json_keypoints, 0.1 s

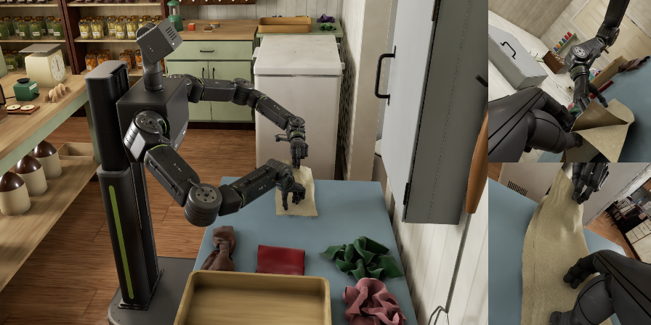R 520 -87 773, 0 -1 -100, 55 83 -1, 40, tips 13 13 104, 19 66 105, 5 66 105, -8 34 56, -18 33 49. L 532 90 828, 8 -63 -77, -9 76 -64, 0, tips 12 -32 106, 20 -43 106, 5 -44 106, -9 -36 47, -18 -35 43. Base. Camera 561 -1469 1675, -13 87 -47, 99 13 -3
{"right": {"points": [520.7, -86.6, 893.0, 503.8, -112.3, 773.2, 537.1, -62.2, 772.8], "thumb": [12.6, 12.9, 104.2], "index": [19.4, 65.7, 105.2], "middle": [4.8, 65.6, 105.0], "ring": [-8.3, 34.0, 55.7], "little": [-18.3, 33.4, 49.3]}, "left": {"points": [522.4, 165.7, 920.7, 530.9, 97.4, 821.9, 532.8, 82.1, 834.7], "thumb": [12.1, -31.5, 105.6], "index": [20.1, -43.4, 105.8], "middle": [4.8, -43.9, 106.4], "ring": [-8.8, -35.9, 46.8], "little": [-18.3, -34.9, 42.9]}, "base": [0.0, 0.0, 0.000]}

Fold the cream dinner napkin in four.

{"right": {"points": [520.7, -87.4, 896.3, 503.7, -113.1, 776.5, 537.0, -63.1, 776.1], "thumb": [12.6, 13.5, 104.2], "index": [19.3, 65.7, 105.3], "middle": [5.3, 66.5, 105.2], "ring": [-8.3, 33.6, 55.2], "little": [-18.0, 33.4, 48.5]}, "left": {"points": [524.3, 138.4, 942.0, 530.7, 77.9, 838.1, 532.4, 61.6, 849.6], "thumb": [13.5, -47.8, 99.8], "index": [17.9, -35.3, 102.5], "middle": [4.9, -35.9, 101.8], "ring": [-9.0, -36.1, 46.5], "little": [-17.8, -34.2, 43.0]}, "base": [0.1, 0.0, 0.000]}
